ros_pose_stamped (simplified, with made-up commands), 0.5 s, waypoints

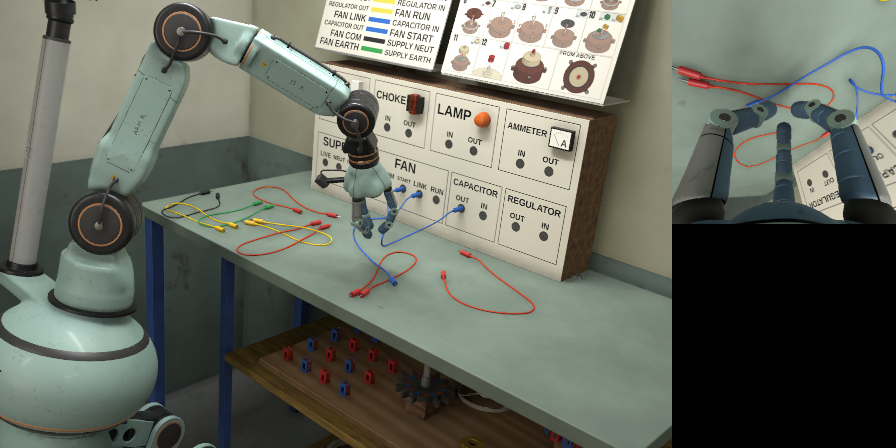R 408 -278 104, 28 0 -96, 95 16 28, 20, tips 0 -18 147, 15 9 146, -16 9 147. Base. Camera -693 -1259 630, 67 66 -34, 72 -69 7
pose: {position: {x: 0.4081, y: -0.2779, z: 0.1040}, orientation: {x: 0.642, y: 0.754, z: 0.094, w: 0.106}}
gripper: {position: 0.0196}
thumb: {thumb_x: 0.0000, thumb_y: -0.0180, thumb_z: 0.1465}
index: {index_x: 0.0151, index_y: 0.0090, index_z: 0.1464}
middle: {middle_x: -0.0156, middle_y: 0.0089, middle_z: 0.1465}
base: {forward: 0.0000, left: 0.0000, turn_left: 0.000}

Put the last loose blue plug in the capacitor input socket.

pose: {position: {x: 0.4261, y: -0.3268, z: 0.0705}, orientation: {x: 0.337, y: 0.939, z: -0.066, w: 0.017}}
thumb: {thumb_x: 0.0000, thumb_y: -0.0183, thumb_z: 0.1463}
index: {index_x: 0.0153, index_y: 0.0092, index_z: 0.1465}
middle: {middle_x: -0.0152, middle_y: 0.0092, middle_z: 0.1467}
base: {forward: 0.0004, left: 0.0000, turn_left: 0.001}
